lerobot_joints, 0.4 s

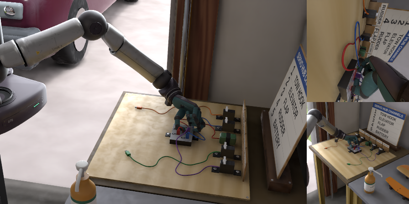R joints -53 73 -5 58 106 -64 -123, 611 343 27, 31 -80 -51, 94 35 2, 15, tips 17 27 107, 17 67 107, 6 47 70, -10 40 65, -21 39 59. Torso joints 754. Camera 1027 -842 833, -37 79 -48, 89 45 4
{"j1.pos": -52.9, "j2.pos": 73.4, "j3.pos": -5.3, "j4.pos": 58.2, "j5.pos": 105.7, "j6.pos": -64.0, "j7.pos": -123.2, "grip.pos": 15, "thumb_x.pos": 17.2, "thumb_y.pos": 27.3, "thumb_z.pos": 106.7, "index_x.pos": 17.4, "index_y.pos": 67.0, "index_z.pos": 107.2, "middle_x.pos": 6.3, "middle_y.pos": 47.0, "middle_z.pos": 70.2, "ring_x.pos": -9.9, "ring_y.pos": 40.5, "ring_z.pos": 65.3, "little_x.pos": -21.0, "little_y.pos": 38.8, "little_z.pos": 59.3, "t1.pos": 754.1}

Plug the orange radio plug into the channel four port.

{"j1.pos": -53.2, "j2.pos": 72.5, "j3.pos": -5.1, "j4.pos": 58.3, "j5.pos": 106.0, "j6.pos": -64.6, "j7.pos": -124.0, "grip.pos": 12, "thumb_x.pos": 17.6, "thumb_y.pos": 28.7, "thumb_z.pos": 106.8, "index_x.pos": 17.4, "index_y.pos": 66.1, "index_z.pos": 107.2, "middle_x.pos": 6.3, "middle_y.pos": 43.9, "middle_z.pos": 74.2, "ring_x.pos": -9.9, "ring_y.pos": 40.3, "ring_z.pos": 66.4, "little_x.pos": -20.8, "little_y.pos": 38.9, "little_z.pos": 59.6, "t1.pos": 754.5}
